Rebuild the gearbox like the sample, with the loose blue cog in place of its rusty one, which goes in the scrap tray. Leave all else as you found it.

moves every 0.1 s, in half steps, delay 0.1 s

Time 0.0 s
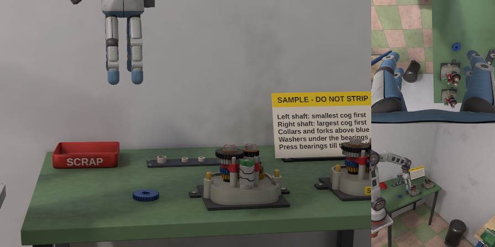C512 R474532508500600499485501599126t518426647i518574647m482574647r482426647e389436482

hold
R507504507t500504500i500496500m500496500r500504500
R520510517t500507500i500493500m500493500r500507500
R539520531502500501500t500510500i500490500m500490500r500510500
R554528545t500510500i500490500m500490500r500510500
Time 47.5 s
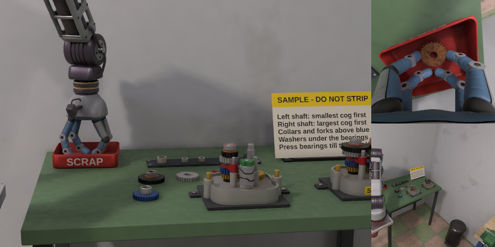C512 R440596609500600500403500524046t519470647i518532647m482509641r482491641e419462549

Rt500500499i500502500m500501500r500499500
R500498500t500498500i500503500m500503500r500497500
R500484500t500494500i500507500m500512503r500488503
R500464500t500492500i500509500m500522505r500479504
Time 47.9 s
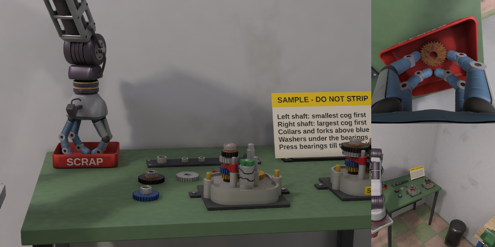C512 R440595609500600500403500524051t519468647i518535647m482512641r482488642e419461549

R501446498t500495500i500506500m500522505r500478505
R504438493t500499500i500502500m500516503r500484503
R517450476500504500500i500498499m500509501r500491501
R531468453499510502500i500497500
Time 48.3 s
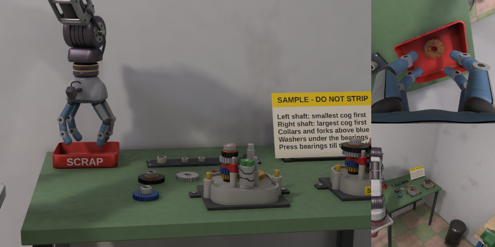C512 R442583606500600501403500525061t519463647i518540647m482533646r482467646e417455541

R544488436499516502500r500497500
R552500424500518500500i500497500
R558506418498520499500
R560504415498520499500
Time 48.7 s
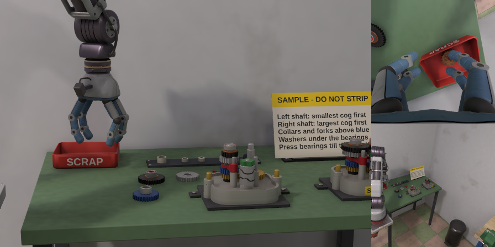C512 R452582591500600500407500537057t519464647i518537647m482535646r482464646e422451533

R561506413498522499500
R559506412500522500500
R558506414500522500500
R558504414498520499500
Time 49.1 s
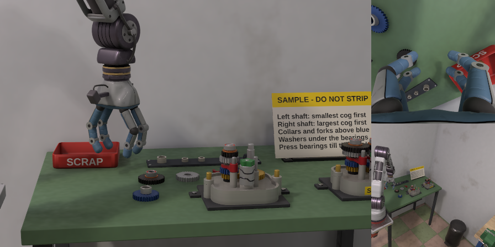C512 R465583573499600501414499551057t519464647i518536647m482535646r482464646e427449524

R560506415498520499500
R560506415498520499500
R556512421498520499500
R548518431498518499500
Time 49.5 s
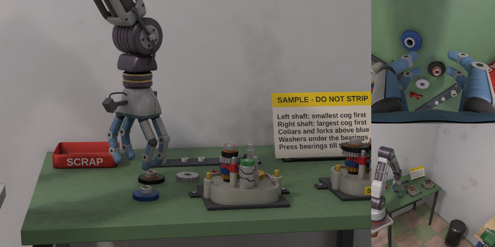C512 R479585553500600500423500564057t519464647i518536647m482535646r482464646e433448516

R534524448500514500500
R523520467500510500500
R511512486
hold
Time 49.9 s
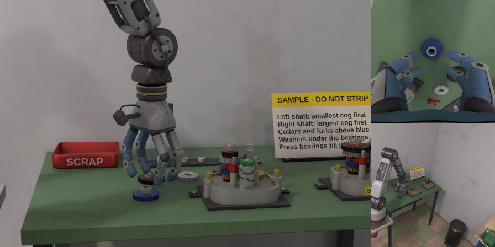C512 R483589547499600500427499569057t519464647i518536647m482535646r482464646e438450514

hold
hold
R500512500
R500524500
R499532502
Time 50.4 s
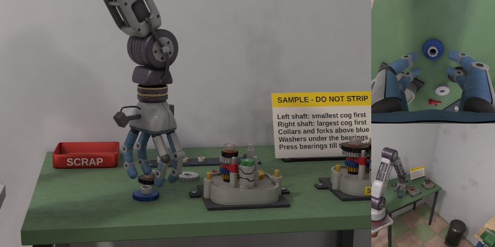C512 R483591547499600500427500569057t519464647i518536647m482535646r482464646e440451515

R499532502
R500528500
R500520500
hold
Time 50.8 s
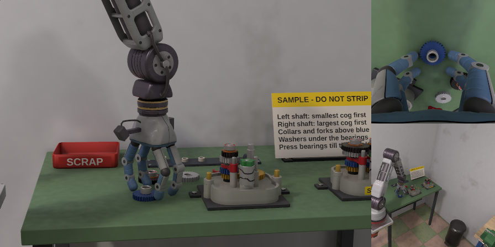C512 R483597547500600500427500569057t519464647i518536647m482535646r482464646e443454518

R500504500
hold
Rt500501499
Rt500502499i500498500m500499500r500501500
Rt500506499i500495500m500495500r500505500
Rt500508500i500491500m500492500r500508500
Rt500504500i500489500m500495500r500510500
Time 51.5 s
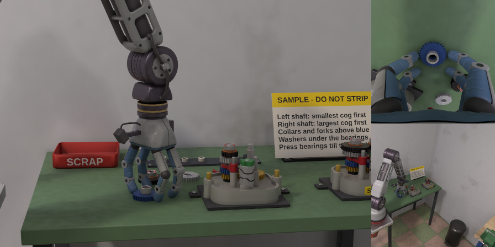C512 R483597547500600500427500569052t519467646i518535646m482533646r482465646e443454518

Rt500499500i500495500m500496500r500504500
Rt500498500i500501500m500496500r500504500
Rt500503500i500496500m500497500
Rt500509499i500488498m500490498r500510498
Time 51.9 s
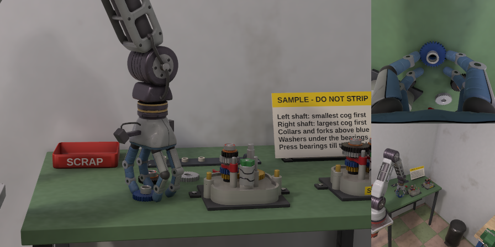C512 R483597547499600500427499569048t519468646i518532646m482527646r482472646e443454518

Rt500514497i500480495m500484495r500517496
Rt500514496i500478494m500483494r500518495
R500502500t500516496i500477494m500487496r500514496
R500486500t500517496
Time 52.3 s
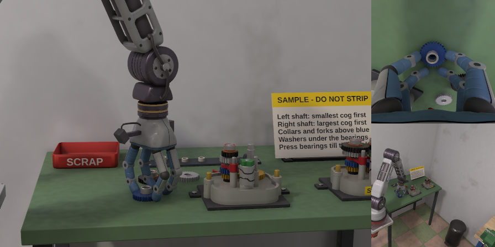C512 R483597547499600500427500569043t519471646i518530646m482510641r482489642e443454518

R500466500
R504442500t500516496i500477494r500501500
R515426502t500514496i500478494m500501501r500499501
R537420504t500511497i500482496m500505502r500495502
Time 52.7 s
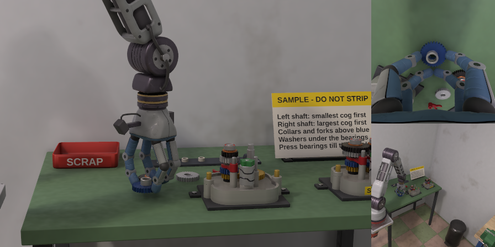C512 R484589547500600500427500569043t519472647i518531647m482508641r482492641e437449513

R559424508t500509498i500485497m500508503r500492503
R574430510t500507499i500488498m500509503r500491503
R580436512t500508498i500487497m500505502r500494502
R590454514t500512497i500482495m500498499r500502499
